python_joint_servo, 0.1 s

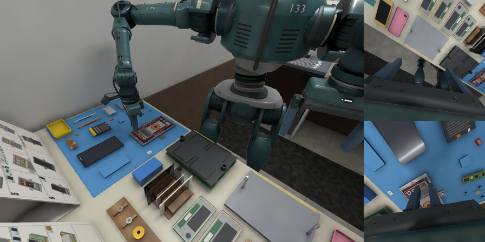R joints 73 84 -106 117 72 -61 75, 316 -393 54, 0 0 -100, -61 -79 0, 21. L joints 86 45 -76 118 -87 101 -106, 386 157 272, 0 0 -100, 0 -100 0, 110. Torso joints 458. Base. Camera 763 -2 532, -73 -29 -62, -40 92 3
right.servo_j([1.274, 1.469, -1.858, 2.034, 1.253, -1.073, 1.314])
right.gripper.move(0.021)
left.servo_j([1.506, 0.783, -1.328, 2.067, -1.517, 1.765, -1.858])
left.gripper.move(0.110)
torso.move(0.458)
base.move(0.000, 0.000, 0.000)

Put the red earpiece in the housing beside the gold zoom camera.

right.servo_j([1.254, 1.573, -1.838, 1.961, 1.323, -1.039, 1.363])
right.gripper.move(0.026)
left.servo_j([1.505, 0.783, -1.329, 2.066, -1.518, 1.764, -1.859])
